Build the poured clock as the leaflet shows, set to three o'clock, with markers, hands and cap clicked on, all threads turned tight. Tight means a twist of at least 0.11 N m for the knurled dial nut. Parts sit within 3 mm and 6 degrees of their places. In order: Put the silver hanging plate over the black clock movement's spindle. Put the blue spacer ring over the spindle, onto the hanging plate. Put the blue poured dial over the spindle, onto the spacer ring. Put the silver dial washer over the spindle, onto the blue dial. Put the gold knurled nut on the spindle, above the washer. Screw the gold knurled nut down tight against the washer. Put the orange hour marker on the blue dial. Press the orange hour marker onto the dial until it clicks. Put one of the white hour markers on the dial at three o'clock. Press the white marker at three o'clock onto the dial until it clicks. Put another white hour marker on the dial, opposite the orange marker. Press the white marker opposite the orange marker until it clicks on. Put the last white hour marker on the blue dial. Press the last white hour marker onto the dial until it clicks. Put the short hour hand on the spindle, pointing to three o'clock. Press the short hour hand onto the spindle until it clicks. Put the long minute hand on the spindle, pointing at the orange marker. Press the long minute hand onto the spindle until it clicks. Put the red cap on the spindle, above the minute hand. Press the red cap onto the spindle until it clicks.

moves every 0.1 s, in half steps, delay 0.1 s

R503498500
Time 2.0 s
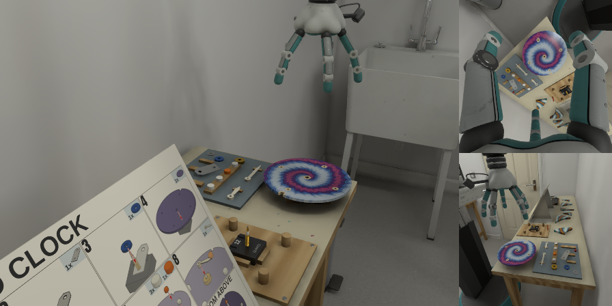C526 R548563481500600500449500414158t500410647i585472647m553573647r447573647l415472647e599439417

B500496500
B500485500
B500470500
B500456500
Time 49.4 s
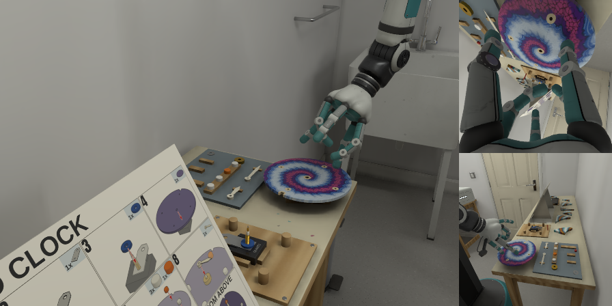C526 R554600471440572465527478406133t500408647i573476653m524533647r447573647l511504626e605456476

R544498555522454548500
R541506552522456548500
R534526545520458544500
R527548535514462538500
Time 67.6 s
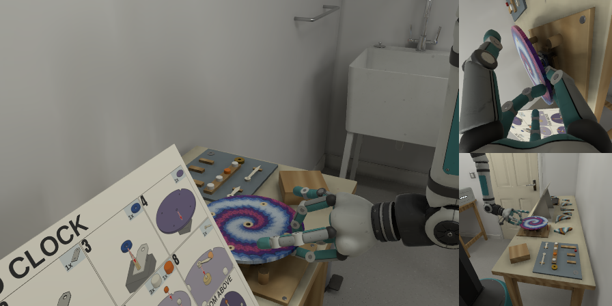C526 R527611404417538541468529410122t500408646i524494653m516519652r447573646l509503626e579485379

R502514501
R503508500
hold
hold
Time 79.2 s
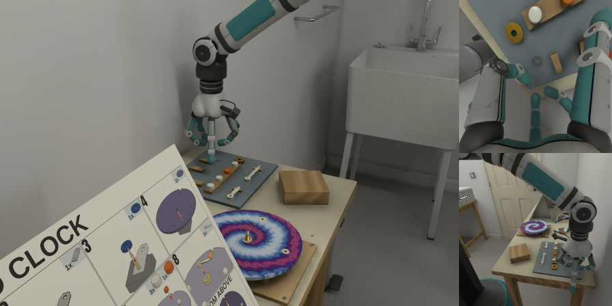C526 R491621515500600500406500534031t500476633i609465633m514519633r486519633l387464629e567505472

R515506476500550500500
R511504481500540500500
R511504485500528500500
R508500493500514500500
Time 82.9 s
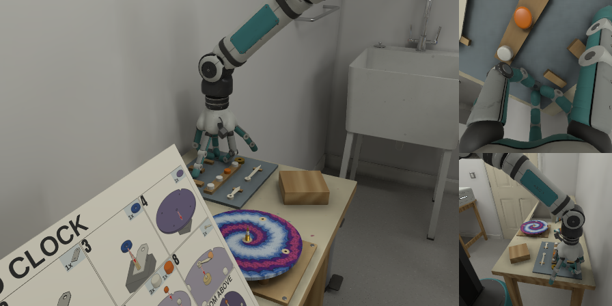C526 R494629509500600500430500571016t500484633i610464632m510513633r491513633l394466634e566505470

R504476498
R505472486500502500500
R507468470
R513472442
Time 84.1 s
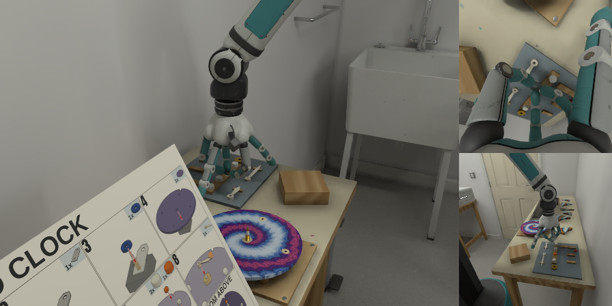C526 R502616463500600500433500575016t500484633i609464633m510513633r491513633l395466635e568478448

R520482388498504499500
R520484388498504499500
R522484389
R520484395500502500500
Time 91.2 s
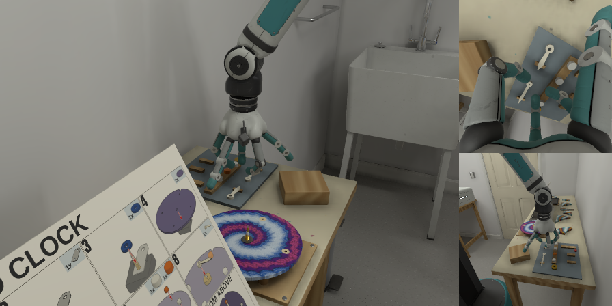C526 R509618476500600500443500582036t500474633i610464632m515521633r485521633l387464629e571476453

R502518603502504501500
R502514588502504501500
R504512572
R503508554500502500500
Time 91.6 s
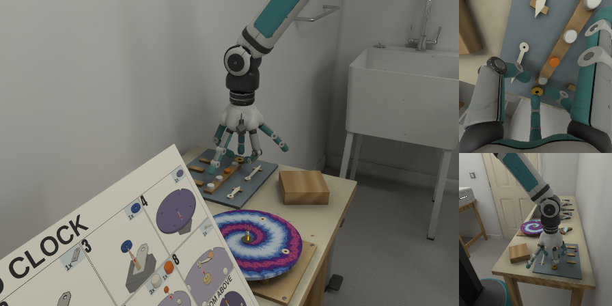C526 R509622497500600500446500584036t500474633i610464632m515521633r485521633l387464629e571483465

R502506538
R502502521
hold
hold
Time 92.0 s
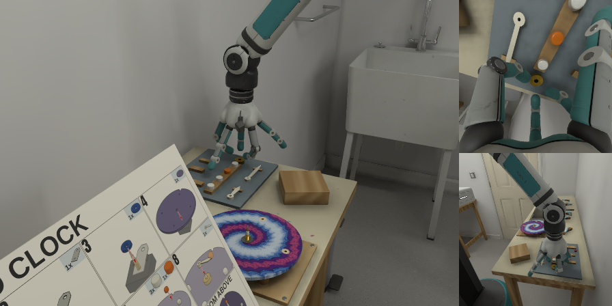C526 R509623504500600499446501584036t500474633i610464632m515521633r485521633l387464629e571487469

hold
hold
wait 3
R500512503502502501500
R499526504
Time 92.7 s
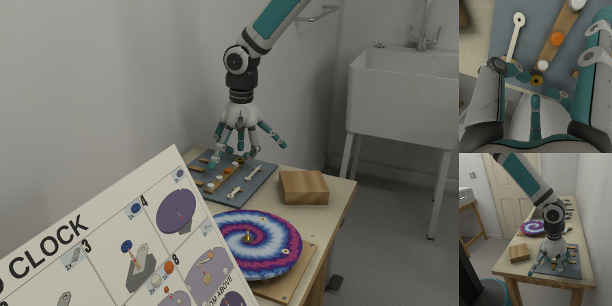C526 R509623504500600500446500584036t500474633i610464632m515521633r485521633l387464629e571487469

R500530503
R502520501
R503510500
hold
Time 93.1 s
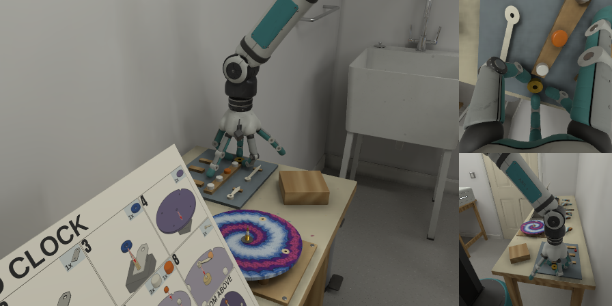C526 R509629505500600500447500585036t500474633i610464632m515521633r485521633l387464629e570492470

hold
Rt500504500m498497500r502497500
Rt500505500m497496500r503496500
Rt500505500
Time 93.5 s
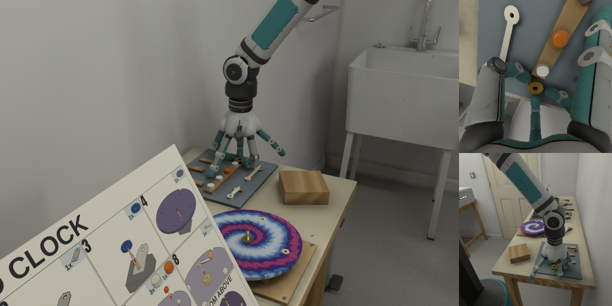C526 R509629505500600500447499585034t500476632i610464632m515520633r485521633l387464629e570492470

Rt500504500m497496500r503496500
Rt500504500m497496500r503496500
Rt500504500m497496500r503496500
Rt500499500m500500499r503496500
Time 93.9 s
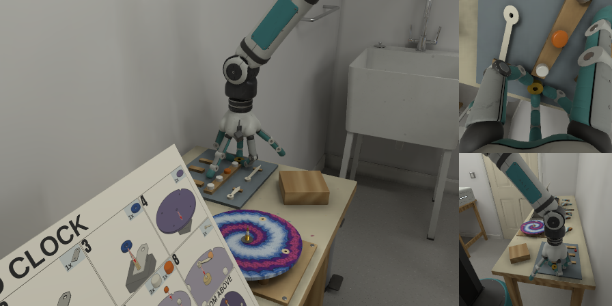C526 R509629505500600500447499585024t500480633i610464632m512516633r488516633l387464629e570492470

Rt500501499i502499498m499499499r501499499l501500501
Ri501500499l502500502
Ri500500499r500500499
Ri499500500l503501503
Rm499498499l504502504
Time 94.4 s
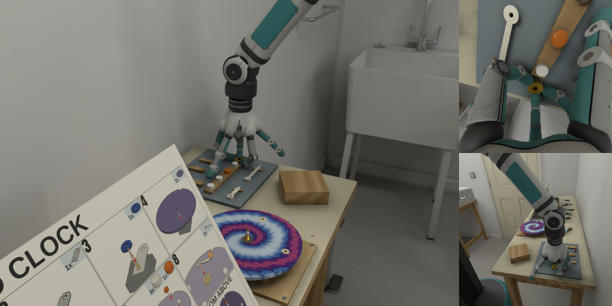C526 R509629505500600500447499585024t500480633i609465633m512516633r489516633l389464630e570492470

Rl505502504
R504496501
R504488501
R504474495
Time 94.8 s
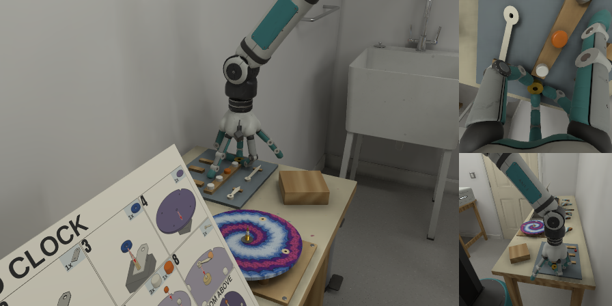C526 R509629505499600500447500585024t500480633i607465634m512516633r488516633l394466635e570492470

R503458490
R502454464
R503462425
R504472396
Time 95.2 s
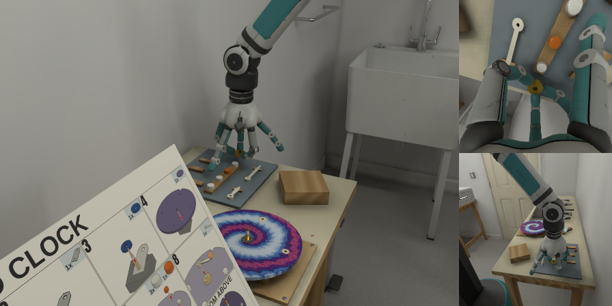C526 R509622501499600500447499585024t500480633i605466636m512516633r488516633l394466635e571485467

R502480382
R503484378
R503484378498498499500
R504482376
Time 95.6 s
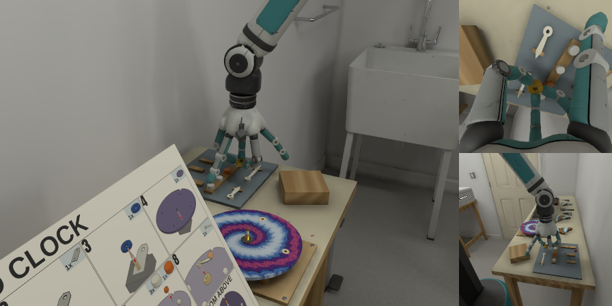C526 R509617476500600501447499585024t500480633i605466636m512516633r488516633l394466635e571476454

R504484376
R504484376
R503484378
R503484381
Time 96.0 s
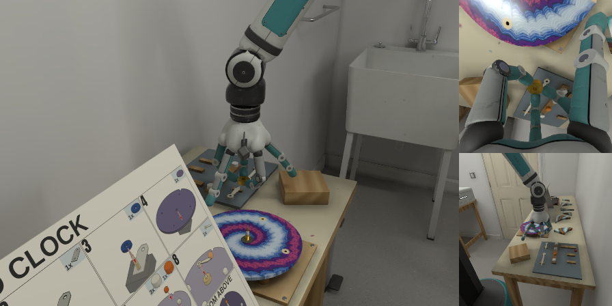C526 R509614448500600501446499584024t500480633i605466636m512516633r488516633l394466635e571470439

R503484384
R504486396
R505490412
R504498434
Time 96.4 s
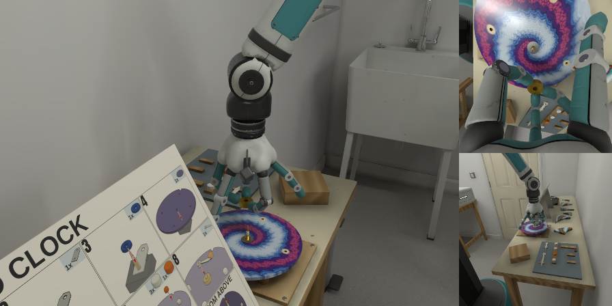C526 R509611423500600501446499584024t500480633i605466636m512516633r488516633l394466635e572468426

R502508457
R502512477
R502506491
hold
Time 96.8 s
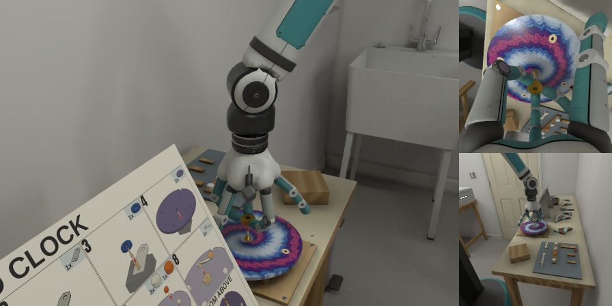C526 R509613412500600500446500584024t500480633i605466636m512516633r488516633l394466635e571469420

hold
R503498502500498500500
hold
hold
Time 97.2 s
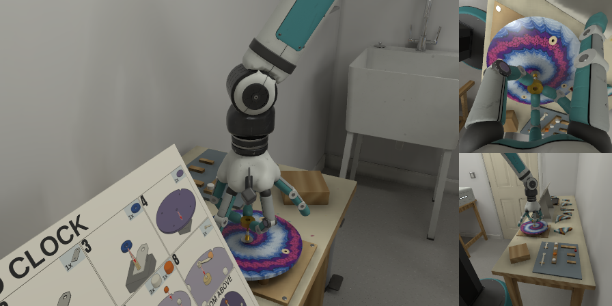C526 R509613412500600500445500584024t500480633i605466636m512516633r488516633l394466635e571469420

hold
hold
R503496500
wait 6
R502506501
R503512502
R503516502
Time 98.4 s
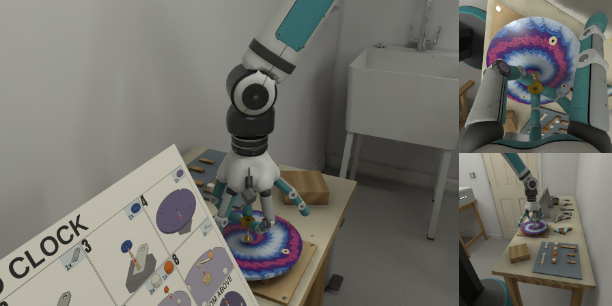C526 R509614412500600500445500584024t500480633i605466636m512516633r488516633l394466635e571470420

R503516500
R503514500
R503512500
R502506501
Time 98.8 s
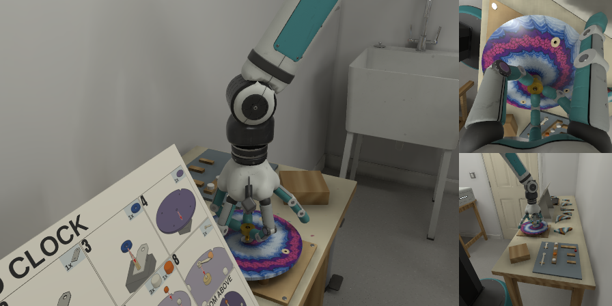C526 R509618412501600500445500584024t500480633i605466636m512516633r488516633l394466635e569472420

hold
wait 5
R503498500
R504500501
R504506501
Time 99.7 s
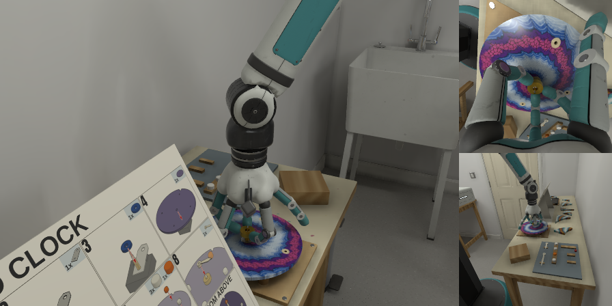C526 R509619412500600500445500584024t500480633i605466636m512516633r488516633l394466635e569473420

R503510500
R503506500
R502500501
hold
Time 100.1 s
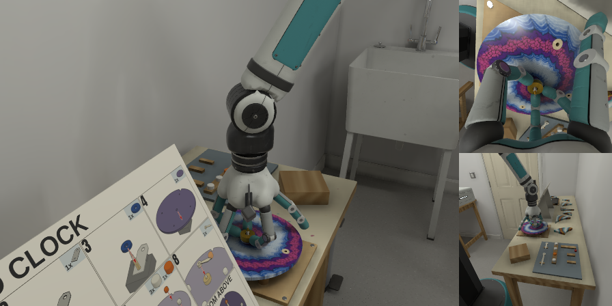C526 R509621412500600500445500584024t500480633i605466636m512516633r488516633l394466635e568474419

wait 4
Rt500501499i502499498m500499500
Rt500501500i501500500m500499500
Rt500499500m500501500r500501500
Rm501501500r499501500
Rt500498500r499502500
Ri499500501m501502500r499502500
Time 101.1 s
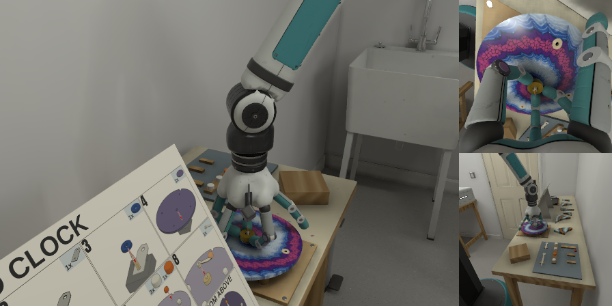C526 R509621412500600500445500584026t500479633i605466636m512517633r488517633l394466635e568474419

Rt500496500i498500502m502503500r498503500
Rt500497500i503499498l497499498
Ri506498495l495498496
Rl495498496
Ri504499496l496499497
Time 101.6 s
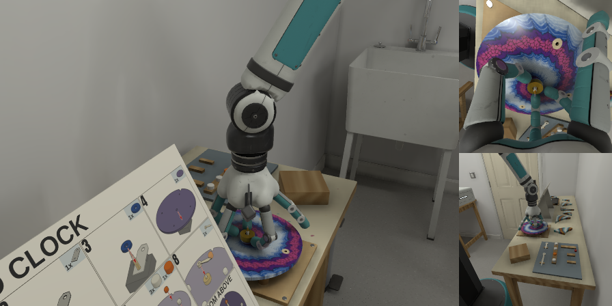C526 R509621412500600500445500584032t500475633i607465635m514520633r486519633l392465633e568474419

Ri504499496l497499498
hold
Ri503499498
Rl499499499
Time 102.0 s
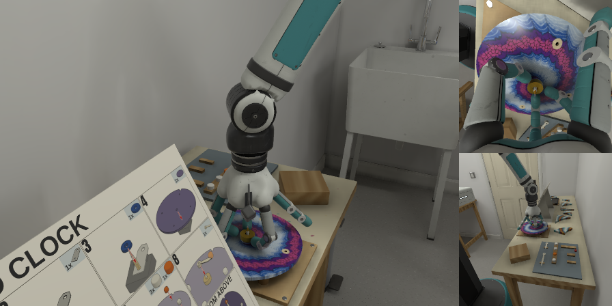C526 R509621412500600500445500584033t500475633i609464633m514520633r486520633l388464630e568474419

R503486500i504499496l498499498
R503466500i503499497
R503450500l499500499
R504444501
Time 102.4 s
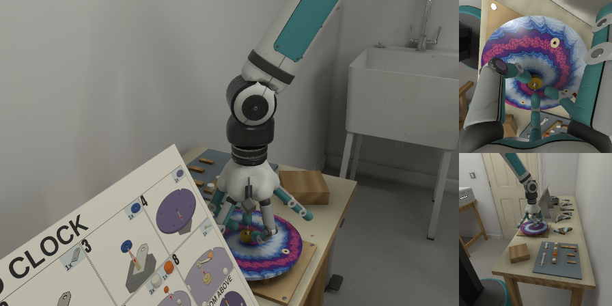C526 R509616412500600500445500584033t500475633i612463629m514520633r486520633l387463629e569472420

R503456502
R502478501
hold
hold
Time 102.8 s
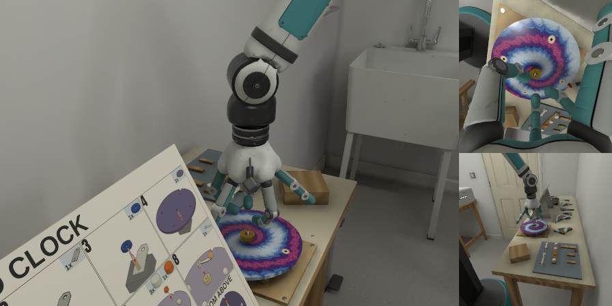C526 R509609412500600500445500584033t500475633i613463629m514520633r486520633l387463629e573467420

hold
Rt500498502i499501501m502502502r498502502l501500501
Rt500484511i492503507m510513511r490513512l507502507
Rt500461517i483506513m524532517r476533517l517506513
Rt500448512i477507515m530542512r470542512l524508515
